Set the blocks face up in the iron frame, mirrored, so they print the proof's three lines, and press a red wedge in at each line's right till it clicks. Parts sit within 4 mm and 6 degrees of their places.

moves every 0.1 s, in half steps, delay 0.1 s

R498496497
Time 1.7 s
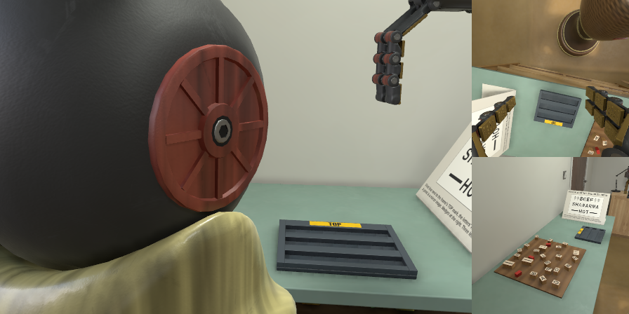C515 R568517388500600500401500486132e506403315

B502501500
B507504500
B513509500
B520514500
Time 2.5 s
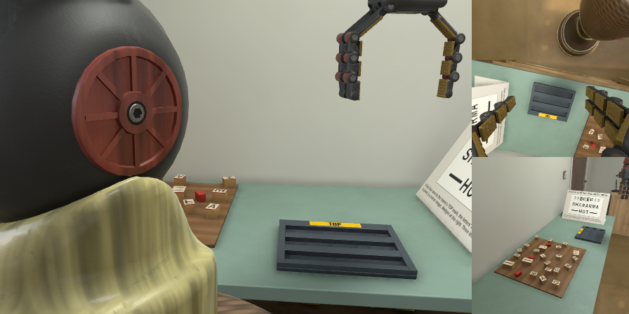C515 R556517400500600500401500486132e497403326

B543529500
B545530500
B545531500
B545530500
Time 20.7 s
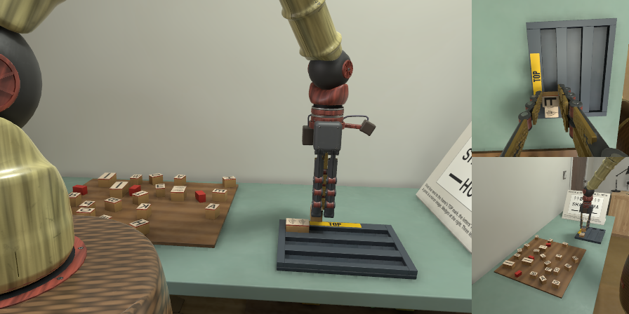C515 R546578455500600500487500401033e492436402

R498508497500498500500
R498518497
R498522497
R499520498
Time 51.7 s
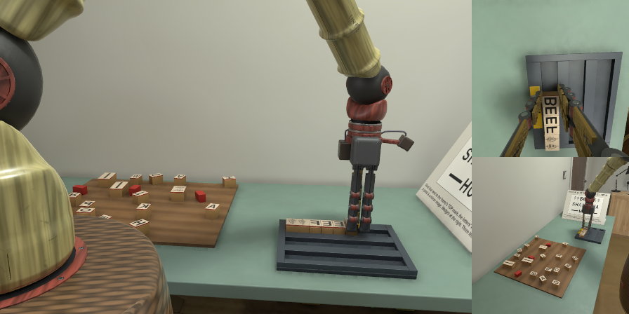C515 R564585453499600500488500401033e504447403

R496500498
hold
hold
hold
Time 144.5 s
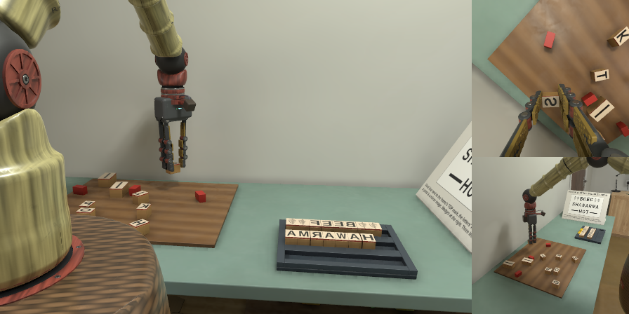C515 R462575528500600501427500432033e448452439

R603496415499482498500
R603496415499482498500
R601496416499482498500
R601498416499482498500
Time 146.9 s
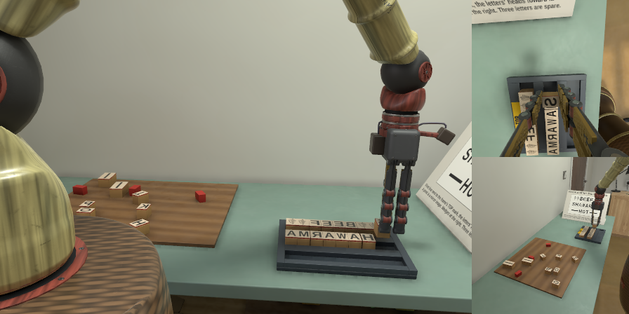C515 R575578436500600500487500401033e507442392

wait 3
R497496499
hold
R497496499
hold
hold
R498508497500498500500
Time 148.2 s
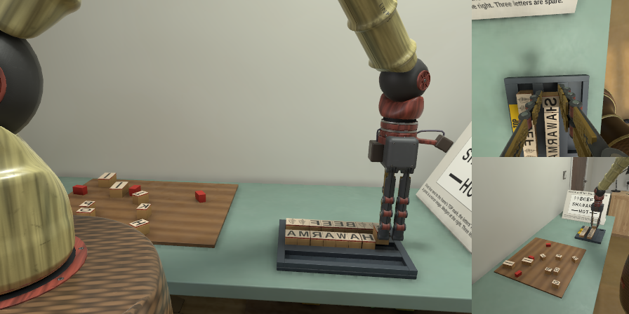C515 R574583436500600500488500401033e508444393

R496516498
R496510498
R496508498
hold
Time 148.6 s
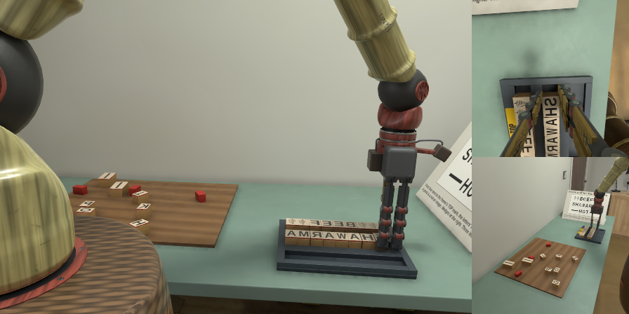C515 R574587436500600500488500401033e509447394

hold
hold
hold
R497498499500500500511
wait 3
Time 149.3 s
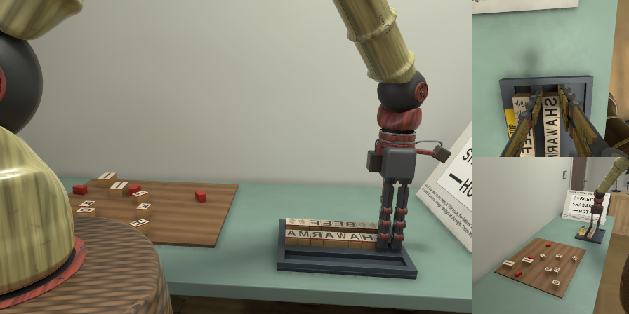C515 R574587436500600500488500401033e509447394

hold
hold
hold
hold
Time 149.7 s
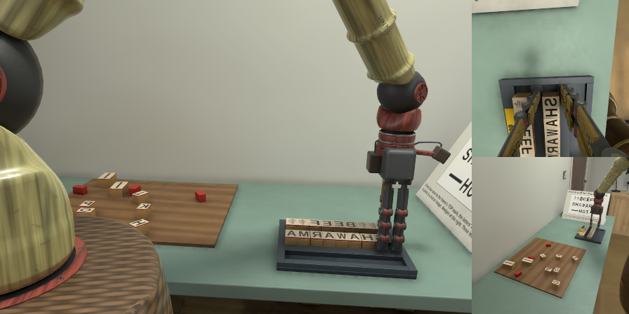C515 R574587436500600500488500401044e509447394

R498490497
R498480497
R494464501
R485446506500504500500
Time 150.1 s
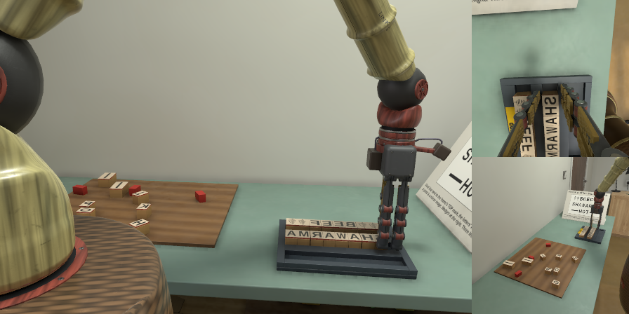C515 R574585436500600500488500401044e509446394

R461444520500510500500
R428458539500520500500
R402476554500526500500
R390488561500530500500
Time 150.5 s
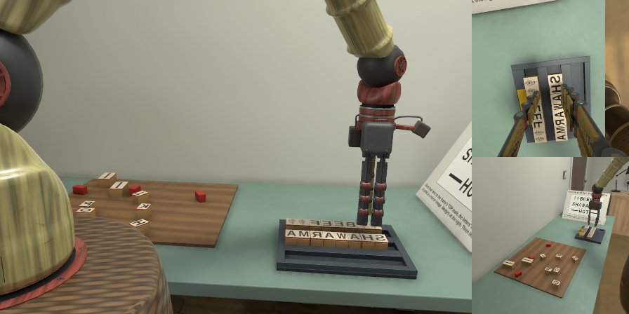C515 R566576441500600500480500402044e501438394

R385496564500532500500
R383496565501532502500
R382496564501532502500
R384496563501534502500
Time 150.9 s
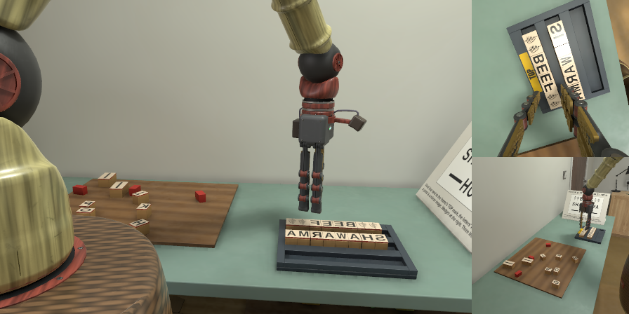C515 R542575456501600500458500409044e488434401

R383496565501534502500
R383498565501532502500
R383498565501532502500
R383496565501532502500
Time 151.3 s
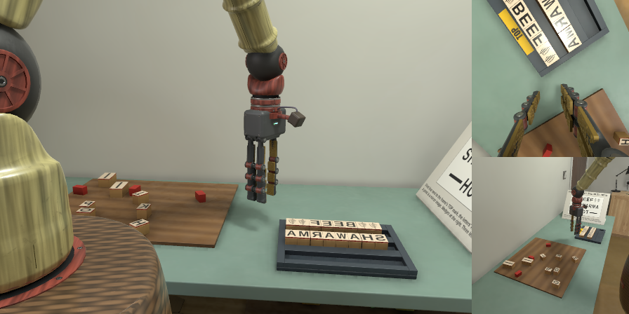C515 R517575470501600500437500422044e476432408

R383496565501532502500
R383496565501532502500
R383498565501532502500
R384498567501532502500
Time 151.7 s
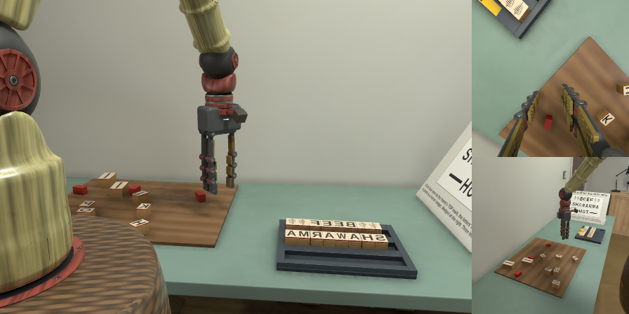C515 R489575486501600500419501442044e464432415

R384498567501534502500
R382496568501534502500
R381496566501532502500
R383496565503532501500
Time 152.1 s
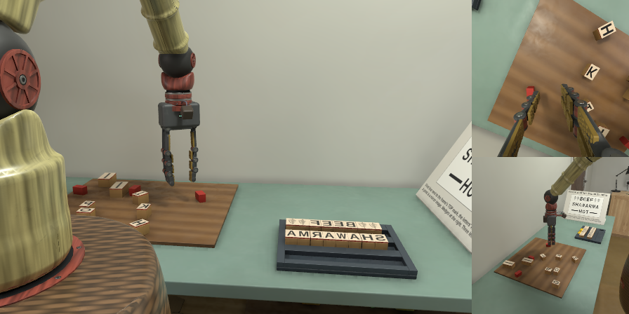C515 R464575501501600499407500463044e451436423

R384498567503532501500
R384502567501532502500
R389506564501530502500
R400508558501528502500
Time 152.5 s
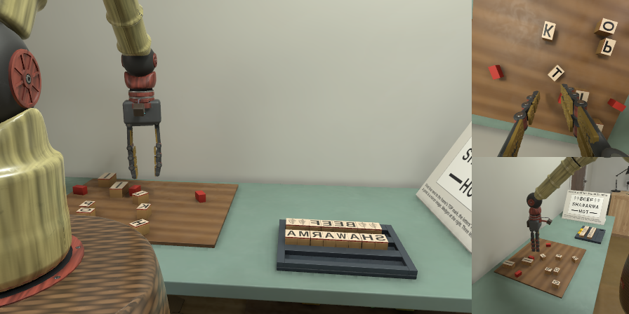C515 R442576514501600500401501484044e439442431

R419508547501524502500
R441508534503518501500
R464506521504510502500
R481500511502506503500
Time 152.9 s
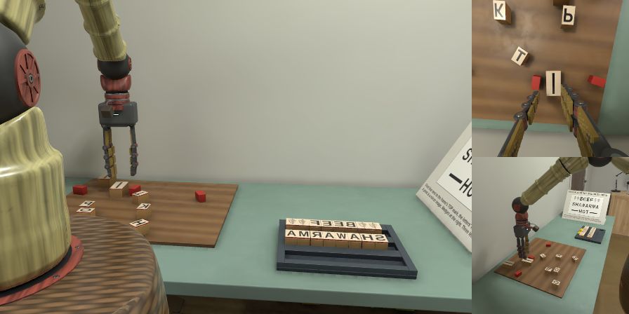C515 R424578525501600499400501502044e430450437

R495498503
hold
hold
hold
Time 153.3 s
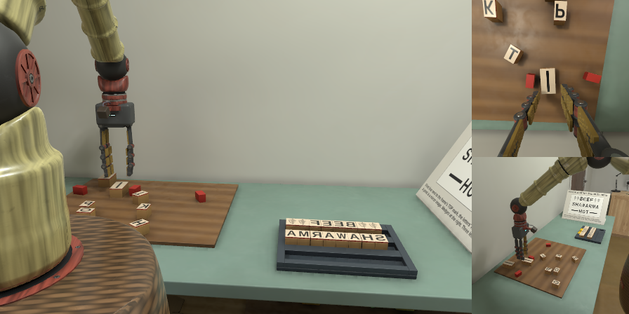C515 R421579526500600500400500504044e429451438

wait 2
R503498498
hold
R503496498
hold
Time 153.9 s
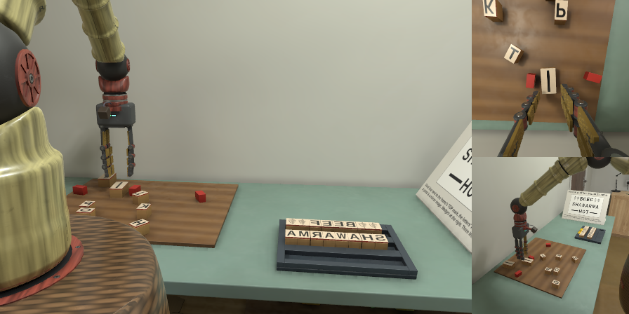C515 R421579526500600500400500504044e429451438

hold
hold
R501508497
R501520497
R501524497
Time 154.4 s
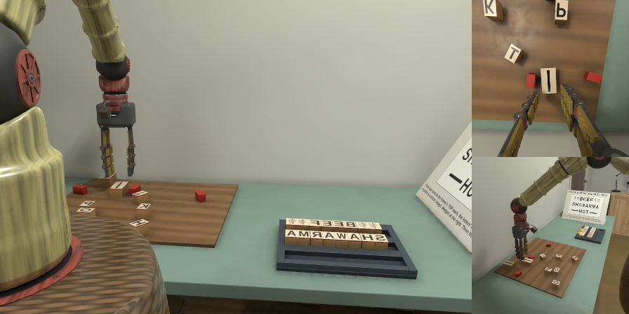C515 R421579526500600500400500504044e429452439

R502520499
R501516497
R501514497
R501510497
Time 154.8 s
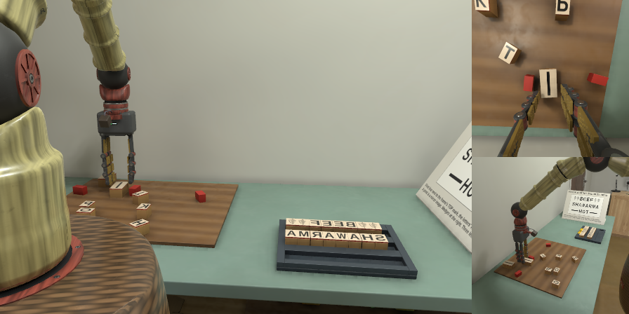C515 R421585526500600500400500504044e429455440

R501506497
hold
R502496499
R502496499500500500480
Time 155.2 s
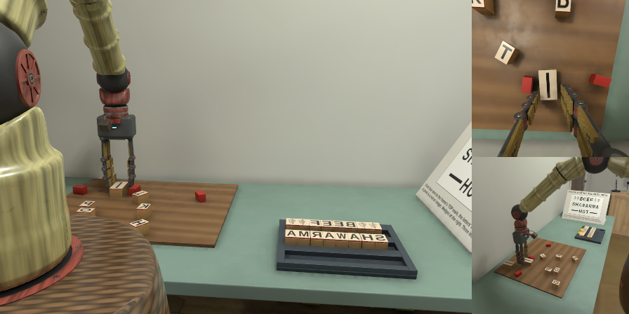C515 R421587526500600500400500504044e429456441

Re495504512
hold
hold
hold
hold
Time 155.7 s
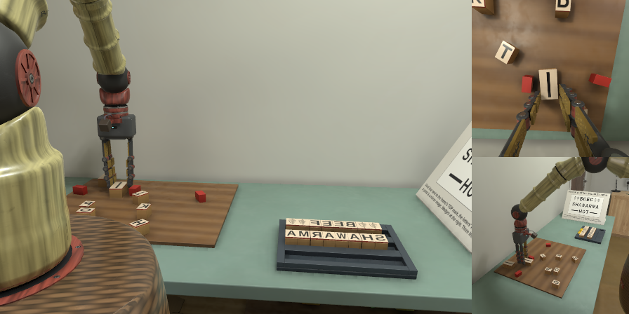C515 R421587527500600500400500504034e429456441

hold
hold
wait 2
R501486497
R502472496
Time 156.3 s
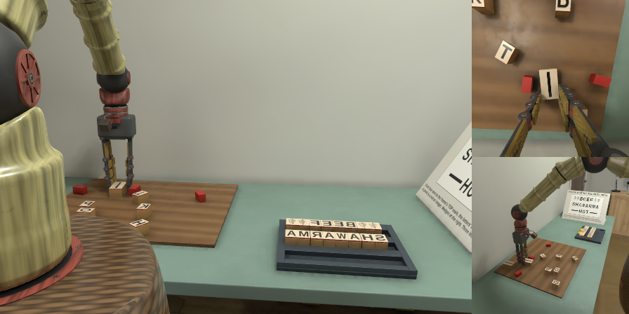C515 R421587526500600500400500504033e429456441

R502452496
R508442493500502500500
R526448480500510500500
R548468459500518500500
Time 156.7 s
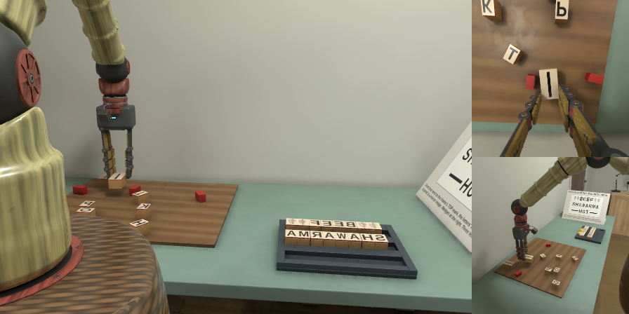C515 R421580526500600500400500504033e429450438

R574486436500528500500
R593490421500536500500
R600494414497540499500
R602496413497542499500
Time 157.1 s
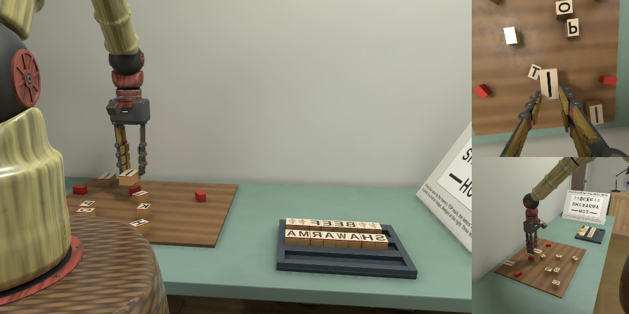C515 R433575516500600501402500520033e436440430

R602498413497542499500
R601498411499540498500
R601496411499540498500
R601496411499542498500
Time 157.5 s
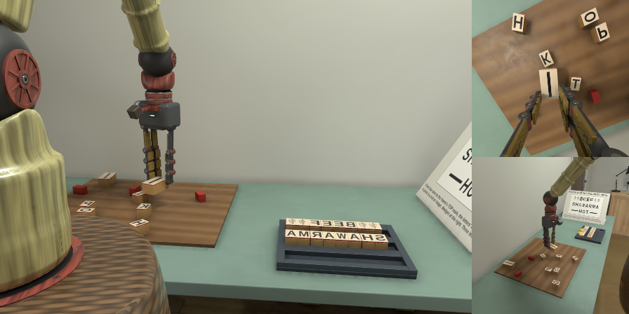C515 R455575498499600501413499549033e447432420

R599496412497542499500
R600496414497540499500
R600496414496540498500
R601498411498542497500
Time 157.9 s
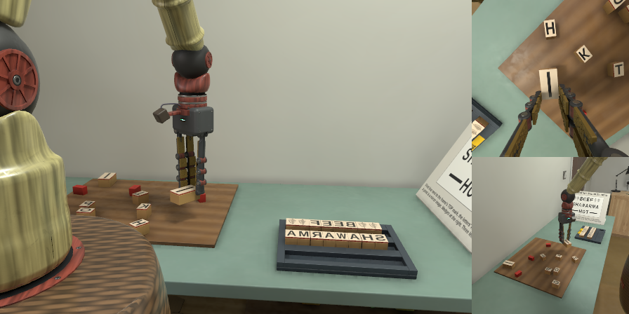C515 R479575476499600501435499576033e458427410

R599496412499542498500
R599496412499540498500
R600496414499540498500
R600498414498542497500
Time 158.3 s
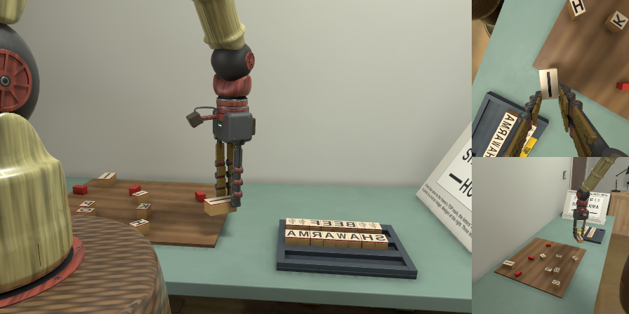C515 R498575460499600501458499591033e468424400

R599500412496542498500
R599504415497540499500
R593506421499536498500
R582510430498532497500
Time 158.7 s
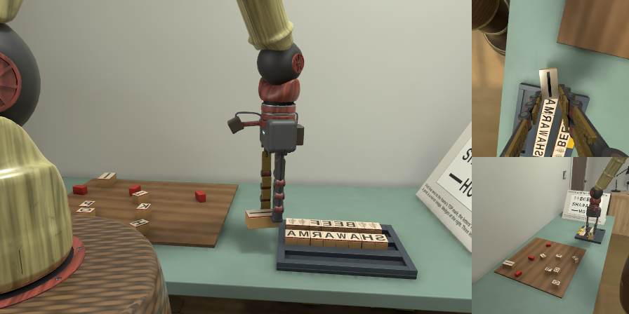C515 R523575439499600501491499600033e479424392

R561510446498526497500
R543508463499518498500
R525502479499510498500
R512500489
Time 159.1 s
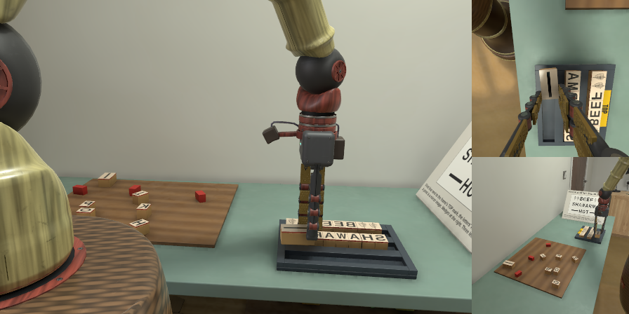C515 R536578428500600501509500600033e487426387

hold
hold
hold
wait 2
R497496499
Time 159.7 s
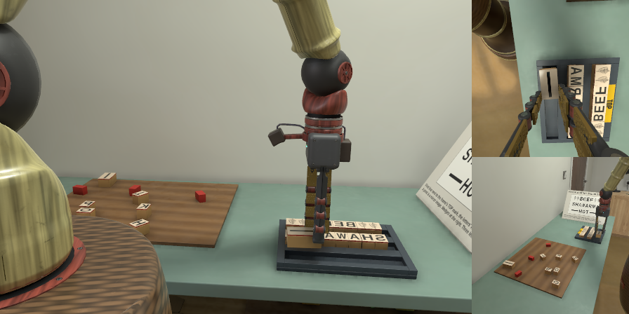C515 R538579426500600500512500599033e488427387

hold
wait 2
R496506498500506500500
R496516498500510500500
R498522497
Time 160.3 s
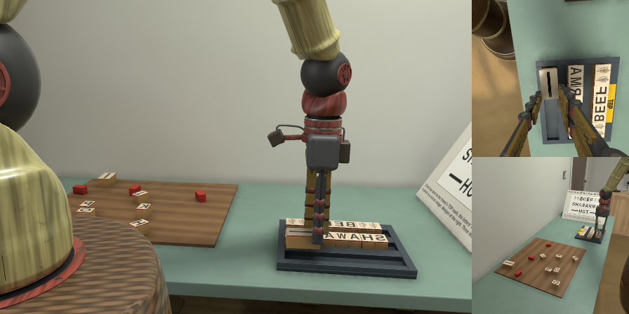C515 R538580426500600500515500599033e488427387

R499522498
R497520499
R496516498
R496512498
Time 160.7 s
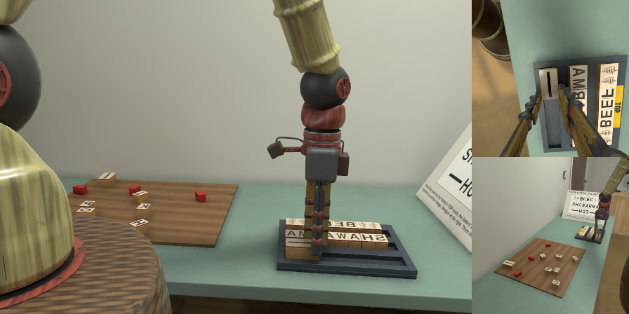C515 R538585426500600500516500599033e490430389

R496506498
R497502499
R499498498
hold
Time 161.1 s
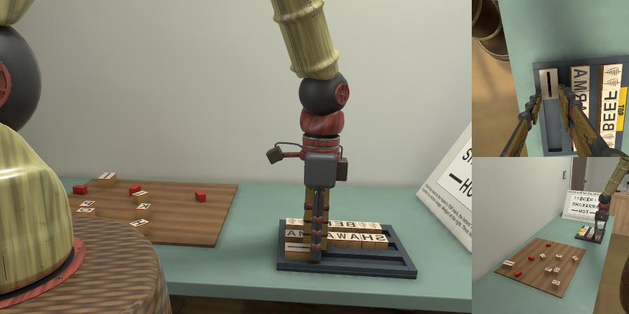C515 R537587426500600500516500599033e491431390

hold
R499498498500500500511
hold
hold
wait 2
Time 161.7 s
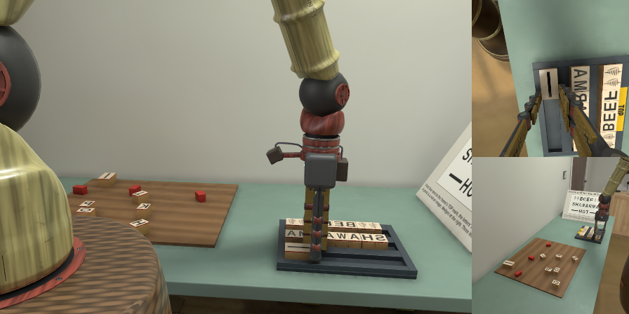C515 R538587426500600500516500599038e491432390

hold
R499490498
R499480498
R494464501
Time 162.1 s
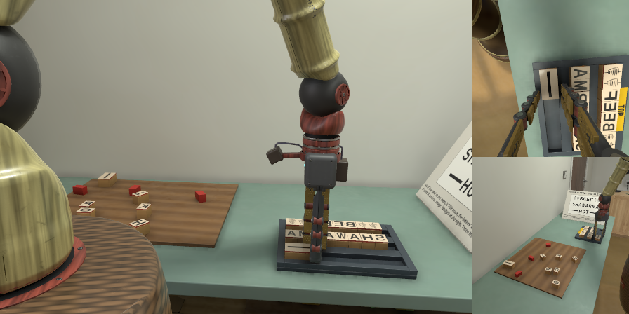C515 R538587426500600500516500599045e491431390

R485446506500502500500
R465446523500506500500
R438460545500510500500
R417478564500512500500
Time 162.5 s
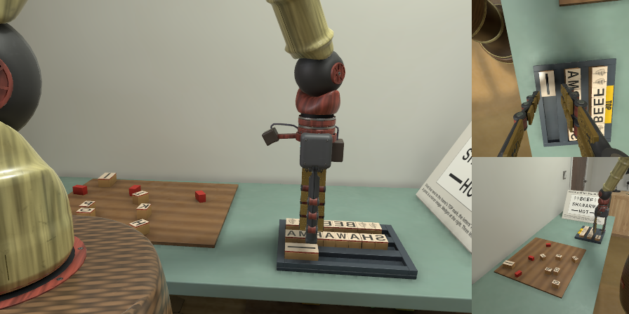C515 R536579428500600500517500598045e485426388

R404490574500512500500
R400496574500514500500
R398496575501514502500
R398496575501514502500
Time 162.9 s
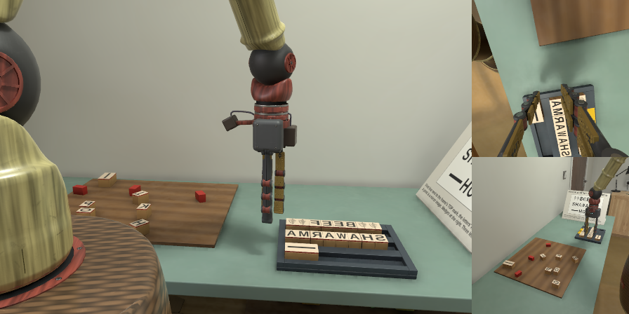C515 R515575444501600499527500596045e474423394

R399498577501514502500
R399498577501514502500
R397498578502514503500
R397498578504514502500
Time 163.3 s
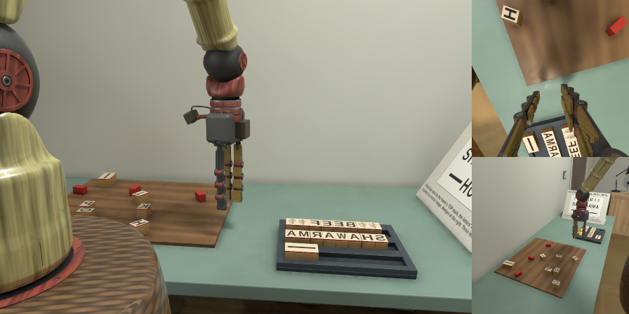C515 R494575461501600499537501593045e464424403

R399498577503514501500
R398498575501514502500
R396498576501514502500
R397498578501514502500
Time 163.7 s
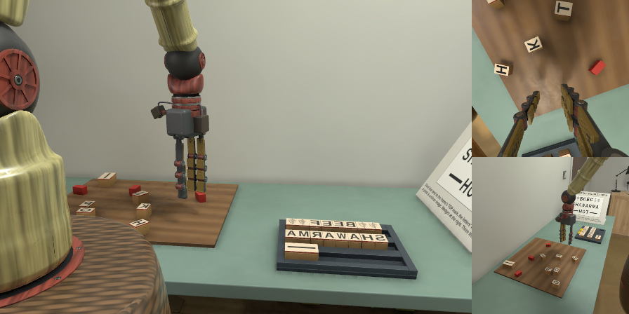C515 R472575478501600499547500588045e453427411

R399502577501514502500
R403506572502514503500
R412508567504512502500
R430510555503510501500
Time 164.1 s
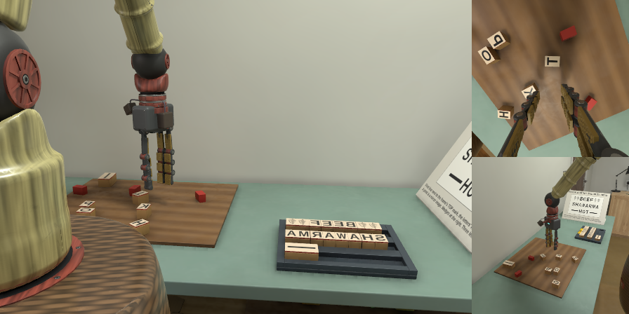C515 R450576495501600499556501583045e443433421

R447510540501508502500
R467506526501506502500
R484502512
R495500503
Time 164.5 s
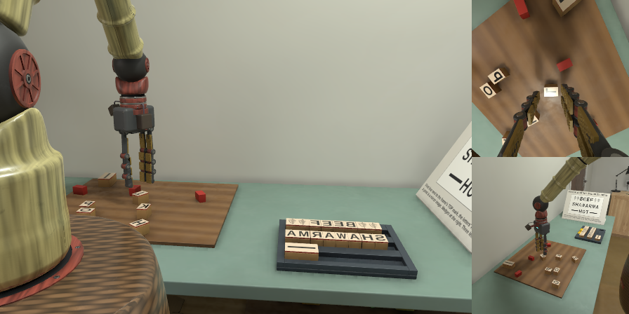C515 R438578504501600499561500579045e437438427

R500498500
hold
hold
hold
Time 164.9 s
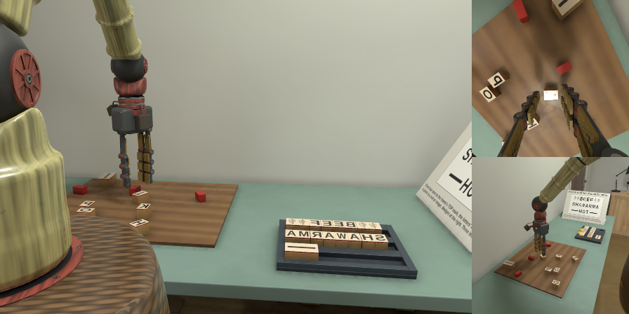C515 R437579505500600500561500579045e437439427

hold
hold
R502498496
hold
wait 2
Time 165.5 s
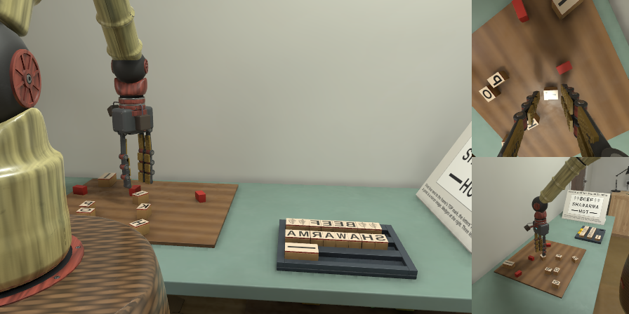C515 R438579505500600500561500579045e437439427

R502510499
R502524499
R502532496
R501530497
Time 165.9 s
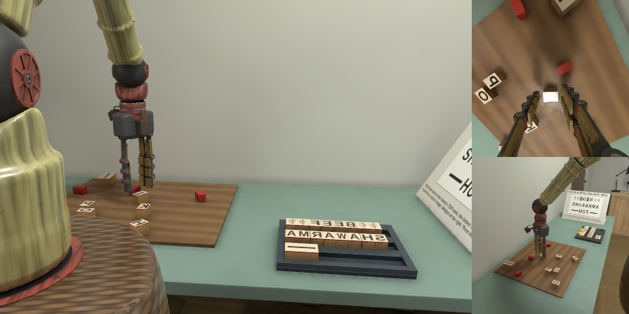C515 R438583505500600499561500579045e437440429

R501520497
R501510497
R501502497
hold
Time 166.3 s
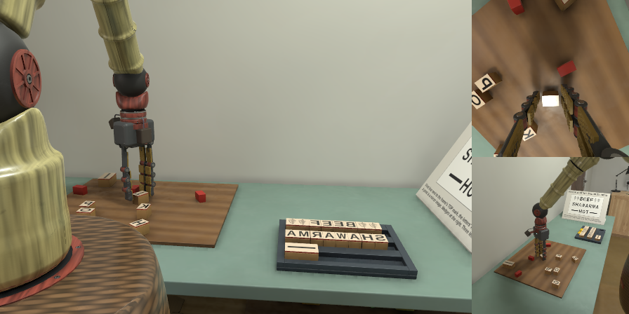C515 R438587505500600499561500579045e437443431

hold
R500496500500500500480
hold
hold
hold
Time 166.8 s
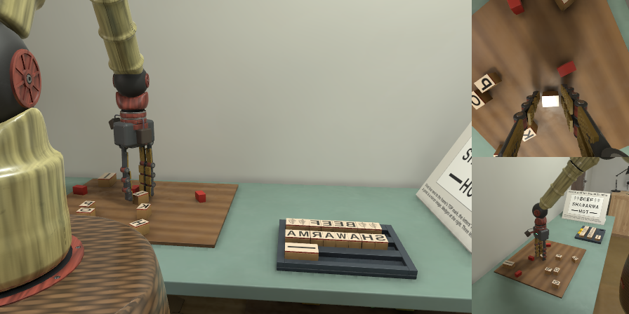C515 R438587505500600499561500579045e437444431

hold
hold
R501498497
hold
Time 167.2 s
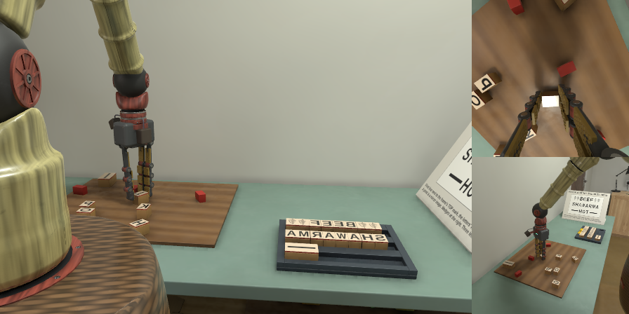C515 R438587505500600499561500579034e437444431

hold
hold
R501486497
R501472497
R502452499
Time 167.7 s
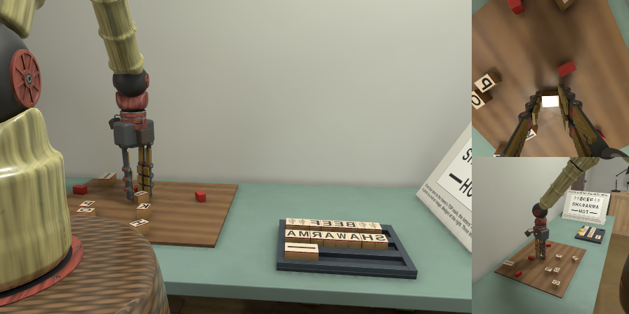C515 R438587505500600499561500579033e437443431

R506442494500494500500
R522448482500478500500
R543468466500458500500
R568484449500436500500
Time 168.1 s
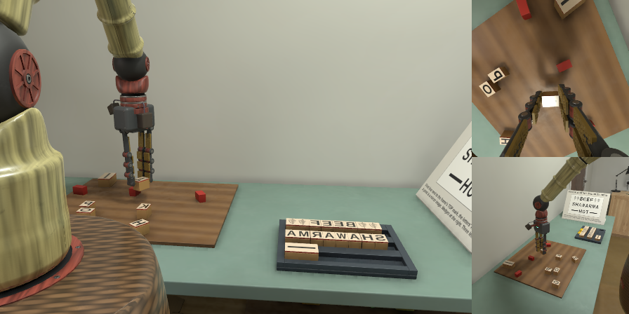C515 R440577504501600500555500583033e438437425

R584492437498420501500
R592496431498412501500
R593498430500408500500
R593496430500408500500
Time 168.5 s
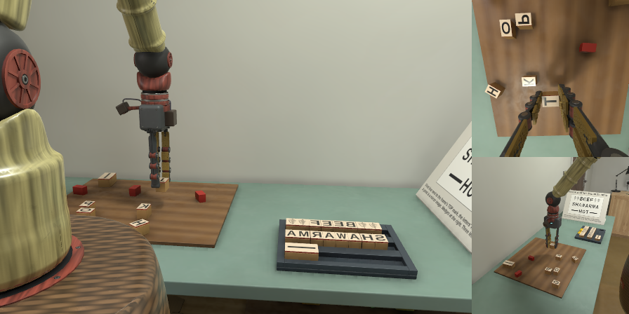C515 R456575491500600500503500600033e446431418

R593496430499408498500
R592498431499408498500
R592498431499408498500
R592496431499408498500
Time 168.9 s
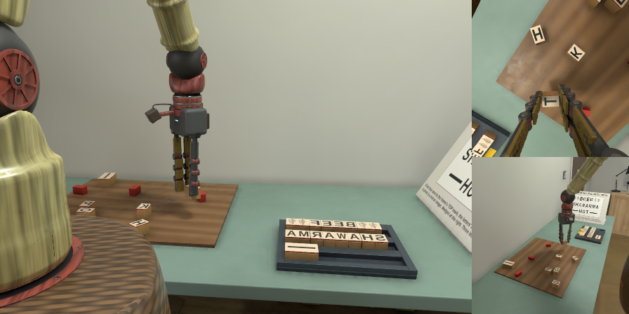C515 R476575476499600501439499580033e456427410

R592496431501408497500
R592498428499408498500
R591496429499408498500
R592496431499408498500
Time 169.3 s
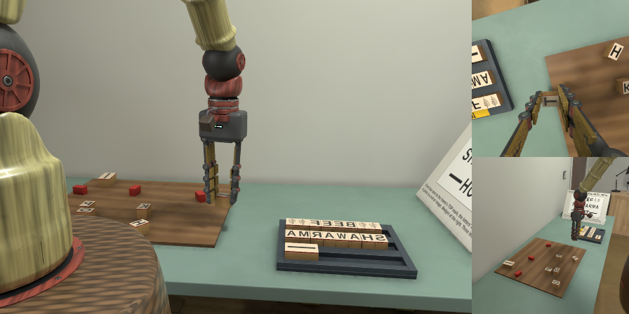C515 R496575461499600501403499523033e466425402

R592498431501408497500
R592498431501408497500
R592496431501408497500
R593498432499408498500
